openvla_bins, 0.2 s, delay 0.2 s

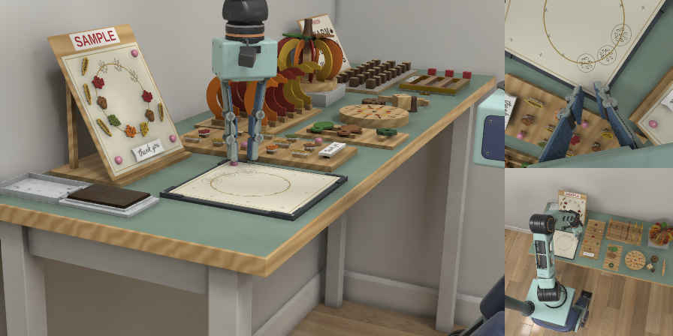R -16 -35 1406, -2 96 29, -95 7 -31, 22. Base. Camera 401, 2 -96 -28

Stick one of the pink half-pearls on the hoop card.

128 122 126 128 128 128 41 128 128 128
